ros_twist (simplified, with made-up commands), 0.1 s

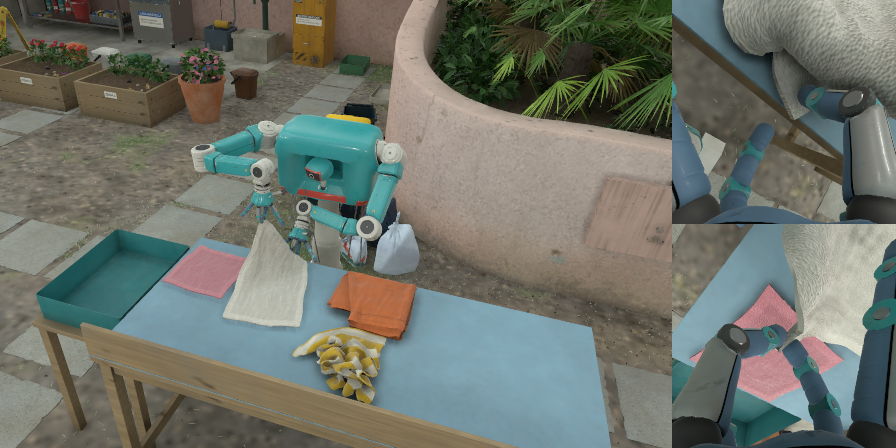R 411 -158 1003, 7 0 -100, 100 -2 7, 1, tips 0 -7 122, 83 0 119, 0 8 122, -85 0 118. L 344 -54 797, 67 -2 -74, 74 -2 67, 30, tips 0 23 124, 97 0 108, 0 -21 123, -96 0 108. Base. Camera 1985 535 2095, -82 -21 -54, -28 96 5

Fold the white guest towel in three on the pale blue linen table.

right_twist: {linear: {x: 0.000, y: 0.000, z: 0.000}, angular: {x: 0.00, y: 0.00, z: 0.00}}
right_gripper: {position: 0.000}
right_thumb: {thumb_x: 0.000, thumb_y: 0.000, thumb_z: 0.000}
right_index: {index_x: 0.000, index_y: 0.000, index_z: 0.000}
right_middle: {middle_x: 0.000, middle_y: 0.000, middle_z: 0.000}
right_ring: {ring_x: 0.000, ring_y: 0.000, ring_z: 0.000}
left_twist: {linear: {x: -0.010, y: 0.001, z: -0.003}, angular: {x: -0.03, y: -0.23, z: 0.01}}
left_gripper: {position: 0.015}
left_thumb: {thumb_x: 0.000, thumb_y: 0.000, thumb_z: 0.000}
left_index: {index_x: 0.000, index_y: 0.000, index_z: 0.000}
left_middle: {middle_x: 0.000, middle_y: 0.000, middle_z: 0.000}
left_ring: {ring_x: 0.000, ring_y: 0.000, ring_z: 0.000}
cmd_vel: {linear: {x: 0.000, y: 0.000}, angular: {z: 0.00}}
